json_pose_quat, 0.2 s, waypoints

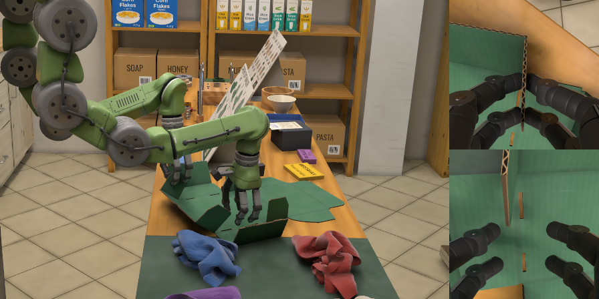R 509 -194 888, 0 16 -99, 2 99 16, 42, tips 18 -29 147, 18 29 147, -18 29 147, -18 -29 146. L 442 43 901, 2 -17 -98, -13 98 -17, 0, tips 18 6 146, 18 -6 146, -18 -7 145, -18 5 145. Base. Camera -272 -1541 1592, 45 83 -33, 88 -47 3
{"right": {"position": [0.509, -0.194, 0.888], "rotation": [0.000, 0.009, 0.997, 0.079], "gripper": 0.042, "thumb": [0.018, -0.029, 0.147], "index": [0.018, 0.029, 0.147], "middle": [-0.018, 0.029, 0.147], "ring": [-0.018, -0.029, 0.146]}, "left": {"position": [0.442, 0.043, 0.901], "rotation": [0.004, -0.064, 0.994, -0.088], "gripper": 0.000, "thumb": [0.018, 0.006, 0.146], "index": [0.018, -0.006, 0.146], "middle": [-0.018, -0.007, 0.145], "ring": [-0.018, 0.005, 0.145]}, "base": [0.000, 0.000, 0.000]}

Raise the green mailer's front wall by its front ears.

{"right": {"thumb": [0.018, -0.029, 0.146], "index": [0.018, 0.029, 0.146], "middle": [-0.018, 0.030, 0.146]}, "left": {"position": [0.452, 0.042, 0.899], "rotation": [-0.088, -0.072, 0.991, -0.078], "thumb": [0.018, -0.023, 0.126], "index": [0.018, 0.034, 0.114], "middle": [-0.018, 0.032, 0.117], "ring": [-0.018, -0.033, 0.116]}}
